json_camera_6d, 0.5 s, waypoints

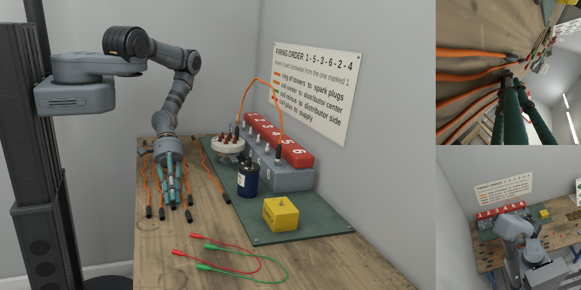R -138 164 912, 17 84 -52, 92 -32 -21, 20. Base. Camera 515, 3 -93 -37
{"arm": {"position": [-0.138, 0.164, 0.912], "rotation": [0.344, 0.442, 0.829, 0.923, -0.322, -0.211], "gripper": 0.020}, "base": [0.000, 0.000, 0.000]}

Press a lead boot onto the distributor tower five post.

{"arm": {"position": [-0.134, 0.132, 0.906], "rotation": [0.344, 0.442, 0.829, 0.923, -0.322, -0.212], "gripper": 0.010}, "base": [0.000, 0.001, 0.001]}
